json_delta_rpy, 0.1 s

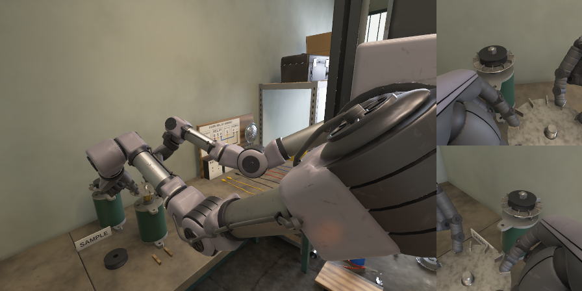R 702 -34 219, -19 46 -87, 97 22 -9, 11, tips 16 28 124, 22 63 125, 5 45 63, -12 43 55, -28 40 51. L 690 61 220, -8 -49 -87, -100 -1 9, 11, tips 16 -28 124, 22 -63 125, 5 -45 63, -12 -43 56, -28 -40 51. Base. Camera 78 433 556, 53 -80 -29, -84 -54 -6

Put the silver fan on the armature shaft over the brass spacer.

{"right": {"grip": 0.00}, "left": {"position": {"x": -0.2, "y": 0.0, "z": -1.0}, "grip": 0.00}}
